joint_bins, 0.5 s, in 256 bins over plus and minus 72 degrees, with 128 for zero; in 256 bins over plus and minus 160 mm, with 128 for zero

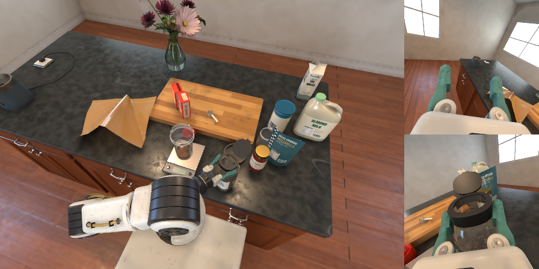R joints -20 111 -24 129 -57 31 28, -5 -457 181, -55 -84 1, -84 55 0, 70. L joints 45 115 103 125 6 -54 59, 547 -22 479, 91 -42 -2, -42 -91 -1, 72. Torso joints 936. Camera -34 -69 914, 18 -55 -81, -95 -32 0

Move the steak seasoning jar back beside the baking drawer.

128 128 128 128 128 128 128 255 128 128 128 128 128 128 128 255 128
